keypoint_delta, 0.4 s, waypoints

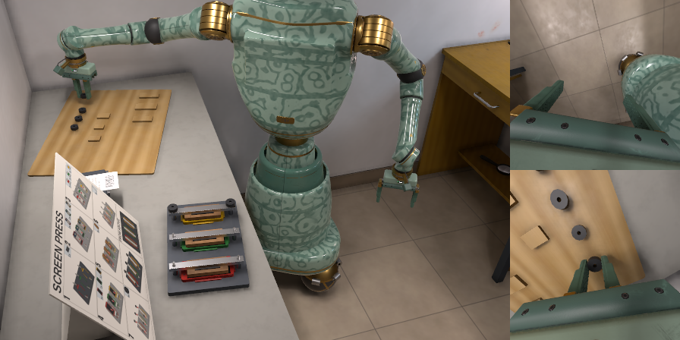R -615 896 1593, -1 100 0, -97 -1 23, 24. L 512 1217 1379, 0 100 -1, -97 0 24, 110. Base. Camera 1744, 0 61 79, 100 0 0

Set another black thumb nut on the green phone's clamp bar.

R500491500494501501505501498 L500500500
